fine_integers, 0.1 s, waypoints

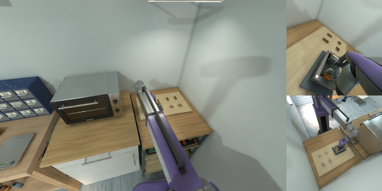R 730 43 93, 0 7 -100, -2 -100 -7, 0, tips 17 39 103, 20 54 103, 7 33 70, -8 28 64, -17 31 56. Base. Camera 40 164 787, 75 -6 -66, -8 -100 0
73038,4253,9258,-30737,337,84,0,1744,3868,10342,2003,5374,10251,681,3286,7019,-796,2832,6404,-1708,3110,5628,0,0,0

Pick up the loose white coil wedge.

73137,4337,8928,-30797,136,100,0,1890,4921,9712,2154,4437,9637,680,3299,7006,-814,2838,6251,-1656,3114,5699,74,-23,0
